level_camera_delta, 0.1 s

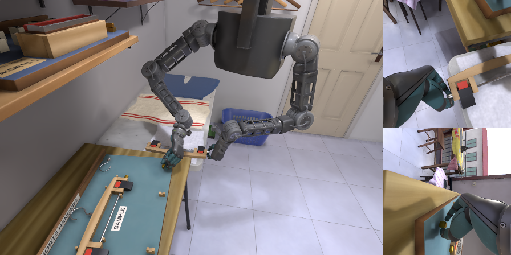R -91 659 677, -67 67 -32, 43 0 -90, 10, tips 16 28 124, 16 63 124, 6 43 73, -10 40 66. L 124 748 870, -31 64 70, 13 -71 70, 5, tips 16 -32 125, 17 -58 125, 7 -45 62, -10 -43 56. Base. Camera 1500, 2 56 83, 100 -4 0

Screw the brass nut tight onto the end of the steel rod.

R499504500500499500501t499499501i499504501m500501501r500500501 L500500500500500500495t502489497i502512496m500500500r500500500 B500500500
